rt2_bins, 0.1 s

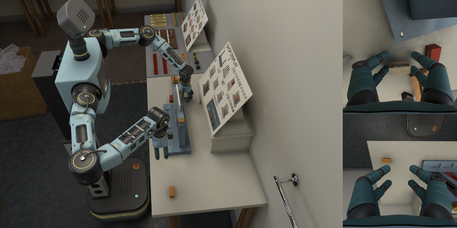R 353 -321 240, -1 0 -100, -1 100 0, 38, tips 19 -27 131, 19 27 131, -19 27 131, -19 -27 131. L 518 228 27, -8 10 -99, -95 30 10, 45, tips 18 30 131, 19 -31 131, -19 -32 131, -19 32 131. Base. Camera 369 -977 1180, 4 68 -73, 99 -10 -4

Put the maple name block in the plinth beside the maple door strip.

0 128 128 128 128 128 128 168 128 128 128 128 128 128 128 128 128 128 128 128 128 127 138 127 130 130 153 128 128 128 128 128 128 128 128 128 128 128 128 128 128 128
